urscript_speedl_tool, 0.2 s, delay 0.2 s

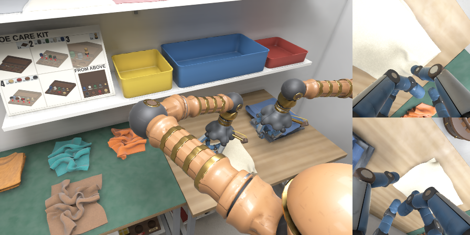R 415 725 757, -6 98 17, -94 0 -34, 40, tips 0 -47 179, -21 0 142, 0 13 179, -48 0 179. L 172 804 723, -20 98 -5, 23 0 -97, 40, tips 0 12 179, -21 0 142, 0 -48 179, -72 0 179. Base. Camera 920, 0 64 77, 100 -1 0

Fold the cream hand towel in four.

speedl(in_tool([0.036, 0.002, 0.043, -0.02, -0.16, 0.08]), a=5) # right
rq_move(203) # right
set_thumb([0.000, 0.000, 0.000]) # right
set_index([0.000, 0.000, 0.000]) # right
set_middle([0.000, 0.000, 0.000]) # right
set_ring([0.000, 0.000, 0.000]) # right
speedl(in_tool([0.056, -0.068, -0.009, 0.11, 0.00, 0.56]), a=5) # left
rq_move(203) # left
set_thumb([0.000, 0.000, 0.000]) # left
set_index([0.000, 0.000, 0.000]) # left
set_middle([0.000, 0.000, 0.000]) # left
set_ring([0.000, 0.000, 0.000]) # left
set_base([0.000, 0.000, 0.00])
